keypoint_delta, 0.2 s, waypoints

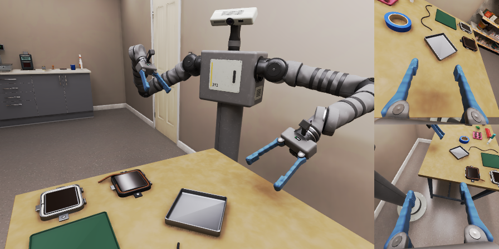R -137 181 1092, 49 65 -58, -65 -17 -74, 124. L 238 338 592, -77 58 -28, -48 -24 84, 101. Camera 445, 1 31 95, 100 -3 0

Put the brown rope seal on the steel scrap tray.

R500500500499500500499500500 L431508508508508482499496505
